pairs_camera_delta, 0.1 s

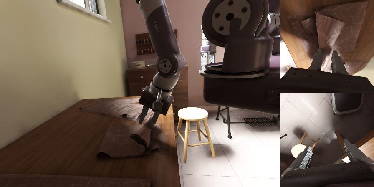R 393 -150 871, 10 96 27, -70 26 -66, 94. L 24 99 535, -28 81 52, -89 -42 18, 28. Camera 304, -10 -96 -27

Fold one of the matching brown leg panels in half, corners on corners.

R: position x=+0 y=+0 z=+0 | L: position x=+2 y=-3 z=-1 rotation rx=-0.8 ry=+0.4 rz=-1.2
